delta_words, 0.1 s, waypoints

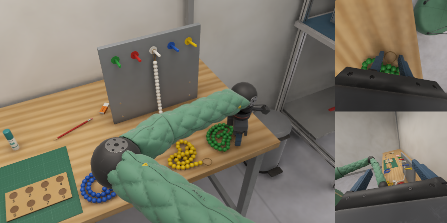R 386 331 935, -95 7 -30, -30 -3 95, 110. L 237 846 749, 4 100 -1, -15 0 -99, 39. Camera 859, -2 68 73, 100 3 0

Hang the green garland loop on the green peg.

R right 0 tipaway 0 L down 1 close 39
